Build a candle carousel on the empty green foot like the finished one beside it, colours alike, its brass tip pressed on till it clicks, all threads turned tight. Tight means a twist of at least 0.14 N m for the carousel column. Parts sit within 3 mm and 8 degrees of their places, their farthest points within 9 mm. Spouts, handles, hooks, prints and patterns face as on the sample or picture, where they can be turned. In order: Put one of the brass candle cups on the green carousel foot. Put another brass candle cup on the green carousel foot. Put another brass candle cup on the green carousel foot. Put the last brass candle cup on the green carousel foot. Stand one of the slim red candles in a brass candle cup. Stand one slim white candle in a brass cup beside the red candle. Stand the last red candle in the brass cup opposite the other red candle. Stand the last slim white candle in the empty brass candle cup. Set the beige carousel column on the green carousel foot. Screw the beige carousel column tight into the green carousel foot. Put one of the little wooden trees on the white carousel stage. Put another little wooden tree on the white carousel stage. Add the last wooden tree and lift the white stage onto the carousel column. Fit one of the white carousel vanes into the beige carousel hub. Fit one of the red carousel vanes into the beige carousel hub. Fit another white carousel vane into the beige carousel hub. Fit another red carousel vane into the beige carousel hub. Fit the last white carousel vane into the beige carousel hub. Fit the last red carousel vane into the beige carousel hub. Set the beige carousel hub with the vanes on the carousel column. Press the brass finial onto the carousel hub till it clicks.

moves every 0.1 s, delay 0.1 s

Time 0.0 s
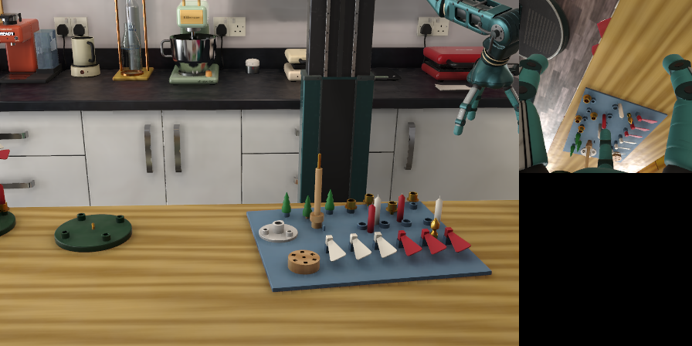C521 R632598598500600500502500400148t500416653i573542653m427542653e605519636

hold
R501505499499499499500t500506500i495497500m505497500
R503513499497497499500t500512500i490494500m510494500
R505523498495493498500t500511500i490494500m510494500
R507532496492490497500t500509500i491495500m509495500
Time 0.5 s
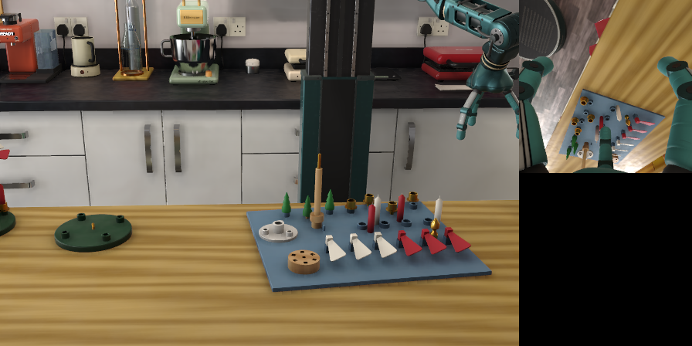C521 R633602597501600497505497400135t500424653i565538653m435538653e605521637

R509536495491487496500t500506500i491495500m509495500
R511535496490485495500t500505500i491495500m509495500
R512531496490484496500t500505500i491495500m509495500
R512526496490484496500t500507500i491495500m509495500
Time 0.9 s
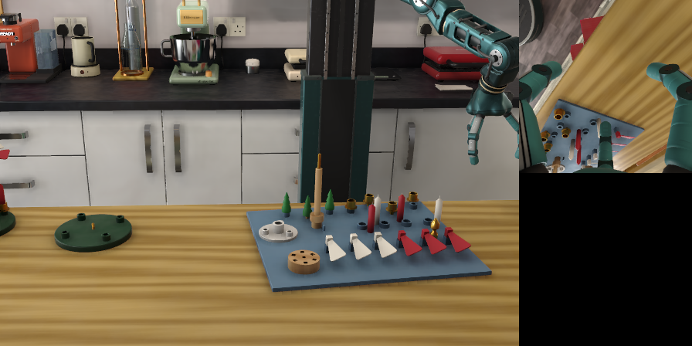C521 R637617595509598485524483404113t500433653i555532653m445532653e607529639

R512523497491484496500t500508500i490495500m510495500
R513519498491483497500t500508500i490494500m510494500
R514517499492483498500t500508500i490494500m510494500
R515513500492483498500t500508500i490494500m510494500
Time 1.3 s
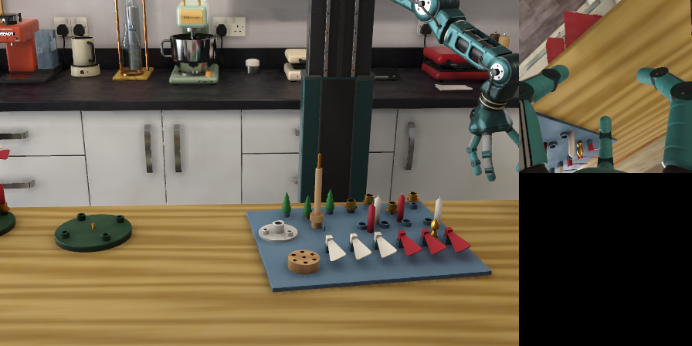C521 R643626594519595475546469416090t500442653i544525653m456525653e610534642

R511510500494487498500t500508500i490494500m510494500
R505503499497494499500t500508500i489494500m511494500
Rt500511500i489494500m511494500
Rt500512500i489493500m511493500
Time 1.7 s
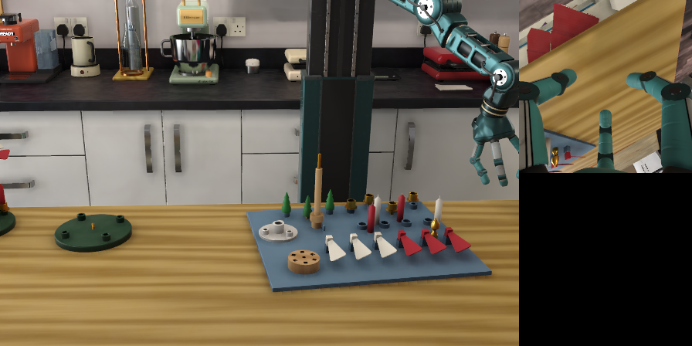C521 R647629594525593472557463427065t500452653i532519653m468519653e612536645

Rt500512500i494496500m506496500
Rt500513499i494497499m506497499
Rt500513499
Rt500505498i492495497m508495497
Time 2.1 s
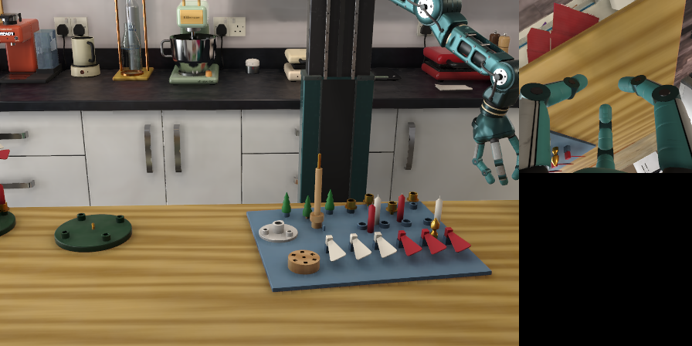C521 R647629594525593472557463426041t500467653i523513653m477513653e612536644

Rt500514495i479488490m521488490
Rt500502501i500500501m500500501
Rt500501502
Rt500498501i505503503m494503503
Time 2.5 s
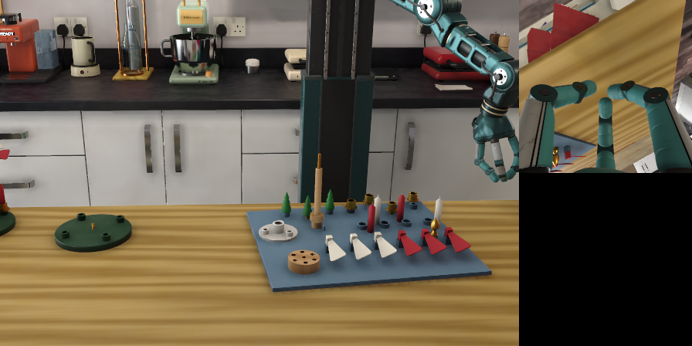C521 R647629594525593472557463426019t500477651i513507649m487507649e612536644

R502500501500499500500t500500501i505503502m495503502
R506500502499496499500
R513500504499491499500t500500501
R520499506498487498500
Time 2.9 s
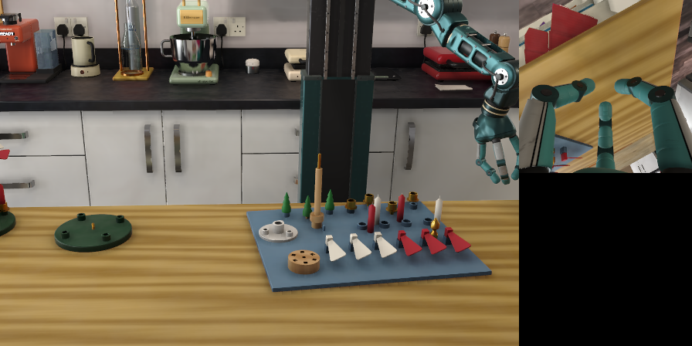C521 R648629594526593473558462428030t500476652i519511652m480511652e612536645

R526499509497482498500
R532497512496478497500
R536498518496474497500e511516517
R539496523495471497500e511521519
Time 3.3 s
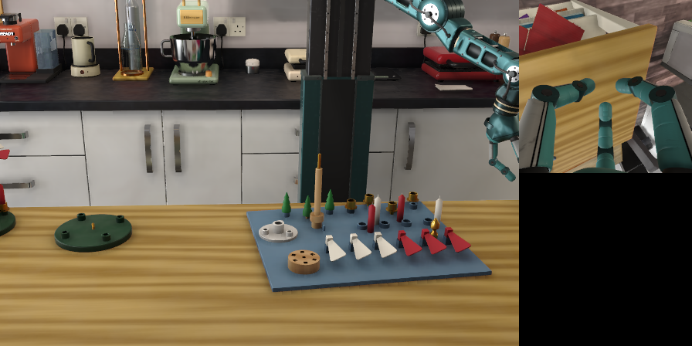C521 R661628599537590478576457451032t500476653i521512653m479512653e616541649

R540496528495468498500e511521524
R540494534494465498500e511522525
R538494540494462499500e509523528
R534493545494461499500
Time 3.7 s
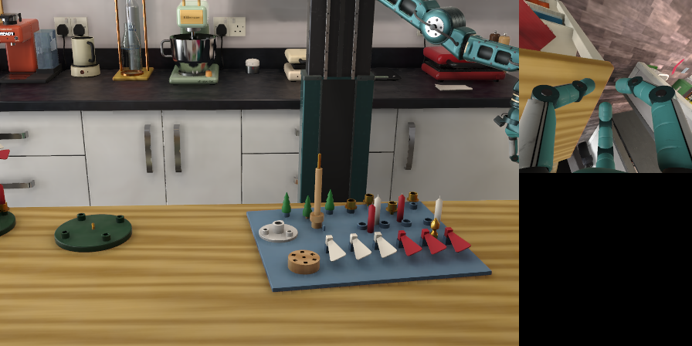C521 R678626612547588492588453496032t500476653i521512653m479512653e620549659

R529493550493460500500
R523492553492459502500
R517491554491459503500
R510490553491460504500
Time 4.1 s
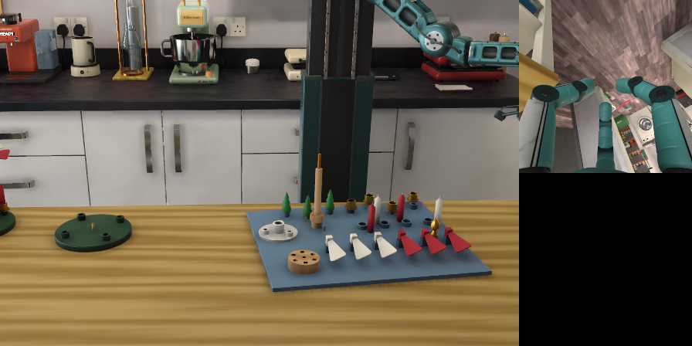C521 R690623634544589511574457551032t500476653i521512653m479512653e623560673

R504490552491461505500
R498489550490462505500
R492488546490464506500
R487488543490467507500
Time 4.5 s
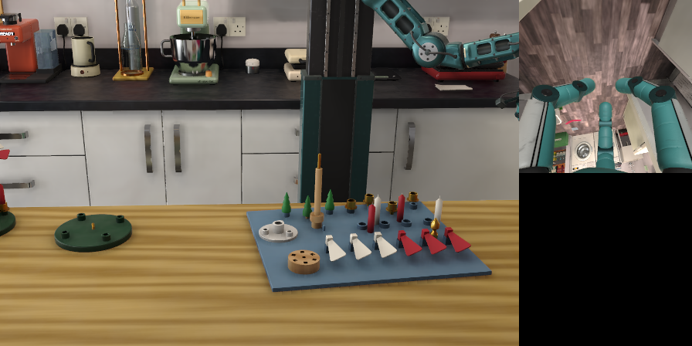C521 R691619657528594519535472589032t500476653i521512653m479512653e622569687

R485488538490470506500
R483489533490472506500
R482489528491475506500
R482489523492478506500
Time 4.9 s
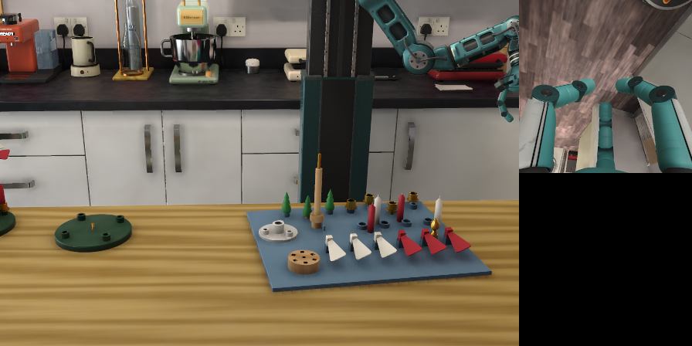C521 R684613672512599512495488599032t500476653i521512653m479512653e617577698

R483490519493482505500
R485491515494485504500
R487492512495488504500
R490494508496491503500
